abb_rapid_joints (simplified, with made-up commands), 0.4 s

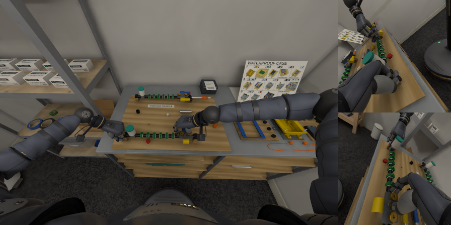R joints 92 40 -121 115 69 -26 13, 435 -59 85, 0 0 -100, 34 94 0, 24, tips 15 27 125, 24 66 125, 7 66 125, -10 41 62, -22 40 56. L joints 24 63 -40 99 100 -67 -74, 421 286 41, 2 -2 -100, 0 100 -2, 0, tips 35 -65 102, 20 -42 64, 6 -40 64, -10 -37 59, -22 -37 55. Torso joints 784. Base. Head 2 50. Camera 124 1 631, 64 2 -76, 3 -100 0
T_ROB_R: MoveAbsJ [92.2,40.0,-120.8,114.5,69.3,-26.2,13.5], v10, fine, tool0;
T_ROB_R: g_MoveTo 23.7;
T_ROB_R: Set_thumb [15.0,27.3,124.5];
T_ROB_R: Set_index [23.9,65.9,125.4];
T_ROB_R: Set_middle [6.6,66.0,125.5];
T_ROB_R: Set_ring [-10.1,40.5,62.0];
T_ROB_R: Set_little [-21.9,39.8,56.4];
T_ROB_L: MoveAbsJ [24.3,62.8,-39.8,99.3,100.1,-67.4,-74.2], v10, fine, tool0;
T_ROB_L: g_MoveTo 0.0;
T_ROB_L: Set_thumb [34.9,-65.0,102.0];
T_ROB_L: Set_index [20.5,-41.7,63.8];
T_ROB_L: Set_middle [5.7,-40.4,63.7];
T_ROB_L: Set_ring [-9.6,-37.4,58.6];
T_ROB_L: Set_little [-21.9,-37.4,54.6];
Set_torso [784.2];
Set_base [0.0,0.0,0.0];
Set_head [1.6,50.0];

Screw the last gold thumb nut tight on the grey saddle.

T_ROB_R: MoveAbsJ [85.1,39.1,-109.9,103.9,106.9,-38.3,-44.1], v150, fine, tool0;
T_ROB_R: g_MoveTo 23.6;
T_ROB_R: Set_thumb [15.2,27.7,124.7];
T_ROB_R: Set_index [23.8,66.0,125.4];
T_ROB_R: Set_middle [6.6,65.9,125.5];
T_ROB_R: Set_ring [-10.1,40.6,64.9];
T_ROB_R: Set_little [-21.8,39.5,59.3];
T_ROB_L: MoveAbsJ [24.9,61.8,-40.9,98.1,98.6,-67.9,-73.7], v20, fine, tool0;
T_ROB_L: Set_thumb [34.7,-65.6,102.2];
T_ROB_L: Set_index [20.5,-41.7,63.7];
T_ROB_L: Set_middle [5.8,-41.8,66.2];
T_ROB_L: Set_ring [-9.6,-37.4,58.5];
T_ROB_L: Set_little [-21.3,-37.7,54.7];
Set_head [1.7,50.0];
